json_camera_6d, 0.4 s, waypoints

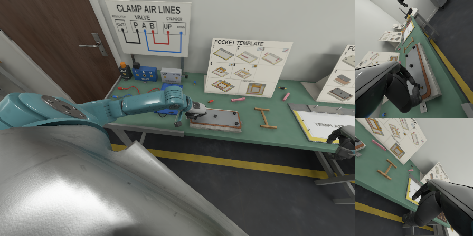R 521 102 398, 23 59 78, 47 -76 44, 29, tips 15 16 125, 16 77 126, 6 44 74. L 93 -6 608, 0 36 93, -98 18 -7, 4, tips 18 -33 107, 18 -58 109, 6 -45 62. Base. Head 38 54. Camera 535, 0 -59 -81
{"right": {"position": [0.521, 0.102, 0.398], "rotation": [-0.854, -0.263, 0.450, 0.469, -0.764, 0.444], "gripper": 0.029, "thumb": [0.015, 0.016, 0.125], "index": [0.016, 0.077, 0.126], "middle": [0.006, 0.044, 0.074]}, "left": {"position": [0.093, -0.006, 0.608], "rotation": [0.197, 0.913, -0.357, -0.980, 0.185, -0.070], "gripper": 0.004, "thumb": [0.018, -0.033, 0.107], "index": [0.018, -0.058, 0.109], "middle": [0.006, -0.045, 0.062]}, "base": [0.000, 0.000, 0.000], "head": [0.669, 0.943]}

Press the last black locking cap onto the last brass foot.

{"right": {"position": [0.521, 0.102, 0.398], "rotation": [-0.854, -0.262, 0.450, 0.468, -0.765, 0.443], "gripper": 0.029, "thumb": [0.015, 0.016, 0.125], "index": [0.016, 0.077, 0.126], "middle": [0.006, 0.044, 0.074]}, "left": {"position": [0.093, 0.000, 0.616], "rotation": [0.199, 0.916, -0.348, -0.980, 0.186, -0.068], "gripper": 0.002, "thumb": [0.018, -0.038, 0.104], "index": [0.019, -0.052, 0.105], "middle": [0.006, -0.045, 0.062]}, "base": [0.000, 0.000, 0.001], "head": [0.668, 0.942]}
